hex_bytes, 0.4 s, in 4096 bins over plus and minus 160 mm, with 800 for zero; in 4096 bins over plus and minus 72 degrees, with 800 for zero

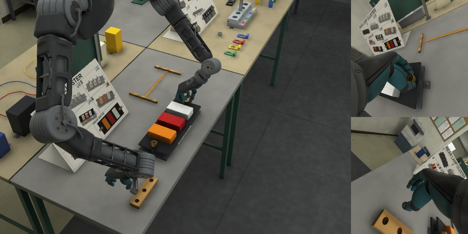R -211 1198 954, 1 97 24, -93 -8 35, 44, tips 15 17 124, 24 77 125, 6 77 125, -10 40 66. L 45 1215 1464, -1 100 0, 99 1 10, 20, tips 15 -28 124, 24 -62 125, 7 -63 125, -10 -43 56. Base. Camera 1280, 0 67 74, 100 0 0

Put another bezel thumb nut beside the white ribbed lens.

8008008008008008008A78008008008008008008008008008008008008078107F17F1804AF1F3A800800800800800800800800800800800800800800800
